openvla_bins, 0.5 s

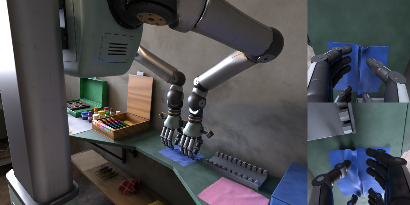R 171 222 870, -4 97 24, -77 12 -63, 29, tips 0 -24 145, 23 23 147, 0 23 146, -23 23 147. L 93 199 956, -3 97 23, 77 -12 62, 29, tips 0 24 145, 23 -22 147, 0 -23 147, -23 -23 147. Base. Camera 454, 2 -97 -24

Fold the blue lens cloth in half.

128 128 128 128 128 128 139 128 114 128 128 142 128 128 142 128 128 142 128 128 128 128 128 128 128 139 128 142 128 128 114 128 128 114 128 128 114 128 128 128 128
